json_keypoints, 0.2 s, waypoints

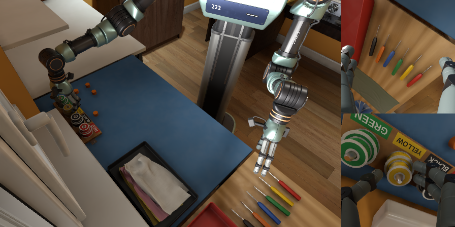R 537 -566 57, 9 2 -100, -13 99 1, 46, tips 0 -33 145, 12 30 146, -12 31 146. L 534 235 165, 40 0 -92, -92 0 -40, 126, tips 0 75 145, 12 -74 147, -12 -74 147. Base. Camera 1006 56 837, -61 -19 -77, -36 93 5
{"right": {"points": [526.6, -567.9, 176.2, 541.6, -598.7, 56.5, 533.1, -532.9, 56.9], "thumb": [0.0, -32.5, 145.1], "index": [11.5, 30.5, 146.4], "middle": [-11.5, 31.4, 146.0]}, "left": {"points": [485.5, 235.0, 274.6, 467.0, 234.9, 135.4, 600.7, 234.9, 194.3], "thumb": [0.0, 74.9, 145.4], "index": [11.5, -74.1, 146.8], "middle": [-11.5, -74.2, 146.8]}, "base": [0.0, 0.0, 0.000]}

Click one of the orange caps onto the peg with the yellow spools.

{"right": {"points": [524.5, -567.0, 199.5, 539.5, -598.0, 79.8, 531.0, -531.7, 80.2], "thumb": [0.0, -32.8, 145.9], "index": [11.5, 31.1, 146.3], "middle": [-11.5, 31.5, 146.0]}, "left": {"points": [485.6, 235.9, 274.6, 466.9, 236.3, 135.4, 600.7, 234.8, 194.1], "thumb": [0.0, 74.2, 145.4], "index": [11.5, -73.4, 146.0], "middle": [-11.5, -73.7, 146.7]}, "base": [0.0, 0.1, 0.000]}
